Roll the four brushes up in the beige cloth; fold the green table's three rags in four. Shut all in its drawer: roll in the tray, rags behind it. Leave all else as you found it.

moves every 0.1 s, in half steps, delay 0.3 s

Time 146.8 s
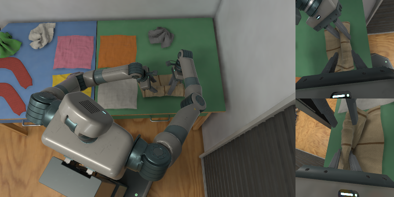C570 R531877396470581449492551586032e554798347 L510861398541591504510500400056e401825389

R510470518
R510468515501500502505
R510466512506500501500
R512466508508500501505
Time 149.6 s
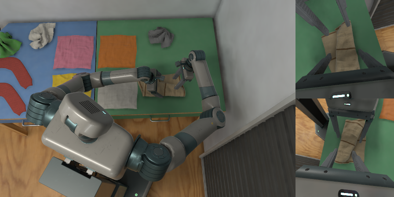C570 R540858402467593484490514599060e575796329 L521876402541591508496510401114e409825387

hold
hold
hold
hold
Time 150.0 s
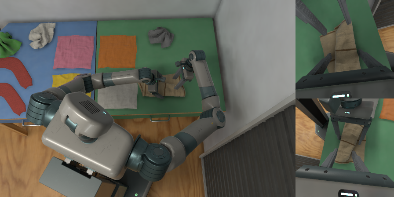C570 R540858402467593484490514599060e575796329 L522880402541591508496510401114e410825386

hold
L496498498
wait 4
L499498496500500500494
L498498491
L498498488500500500494
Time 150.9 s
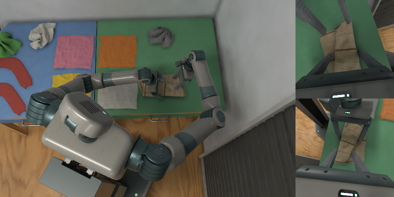C570 R540858402467593484490514599060e575796329 L522880402541591508496510401114e410825386

L497500487
L497500487500500500494
L497500487
L498500488500500500494
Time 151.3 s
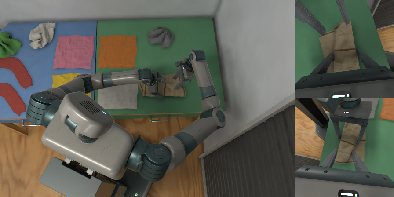C570 R540858402467593484490514599060e575796329 L522880401541591508496510401102e410826386

L498500488
L498500488500500500494
L497498487
L498498491500500500494
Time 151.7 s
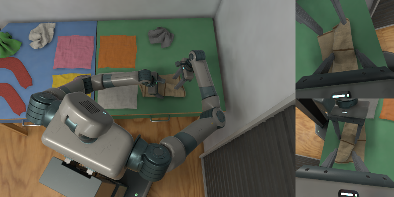C570 R540858402467593484490514599060e575796329 L522880399541591508496510401090e410826385

L498498494
L499498498500500500494
hold
L499498498500500500497
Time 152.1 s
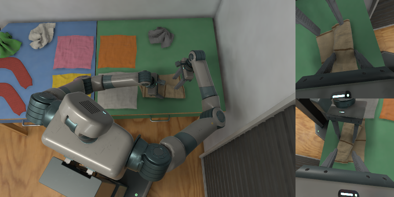C570 R540858402467593484490514599060e575796329 L522880398541591508496510401078e410827384

hold
hold
hold
hold
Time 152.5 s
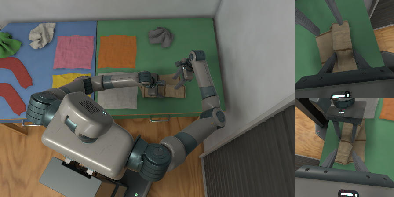C570 R540858402467593484490514599060e575796329 L522880398541591508496510401069e410827384

L497498497500500500497
hold
L496500495500500500497
hold
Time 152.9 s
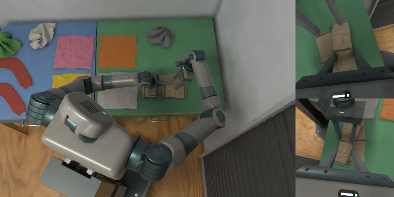C570 R540858402467593484490514599060e575796329 L522880398541591508496510401066e410827384

L498500494499500498497
L498498494
L498498494499500498497
L498498494
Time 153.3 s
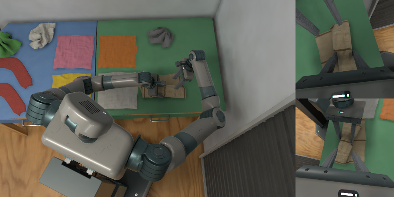C570 R540858402467593484490514599060e575796329 L522880397541591508496510401060e410827384

L498498494500500500497
hold
L498498494498500501497
L498500494
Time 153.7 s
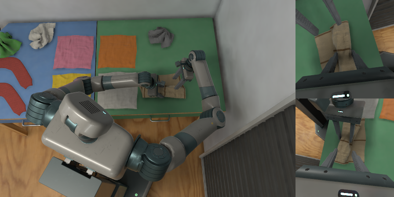C570 R540858402467593484490514599060e575796329 L522880396541591507496510401055e409827384

L498498494498500501497
hold
L498498494500500500497
hold
